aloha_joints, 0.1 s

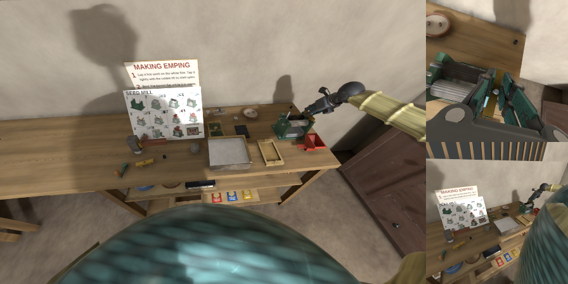R joints 92 66 85 95 81 55 18, 874 -450 154, 52 14 -84, 25 -97 0, 17. Torso joints 630. Camera 127 10 674, 63 10 -77, 15 -99 0
[1.600, 1.149, 1.477, 1.657, 1.409, 0.952, 0.313, 0.15, 0.630]

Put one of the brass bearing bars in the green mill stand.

[1.594, 1.148, 1.471, 1.656, 1.404, 0.941, 0.315, 0.00, 0.631]
